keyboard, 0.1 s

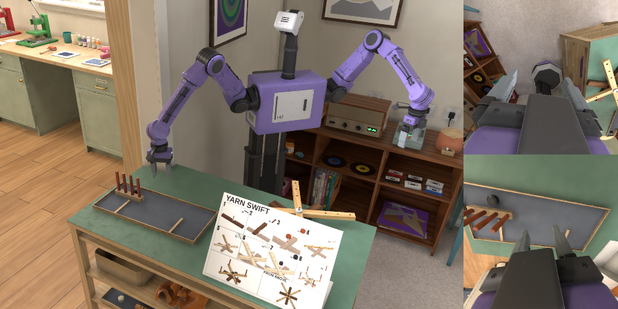R -265 914 1405, 1 100 0, 100 -1 -8, 48. L 780 773 1504, 0 100 0, -78 0 -63, 94. Base. Camera 1075, 2 50 87, 100 -3 0

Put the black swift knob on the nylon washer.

R> a23 f1 w14 e4
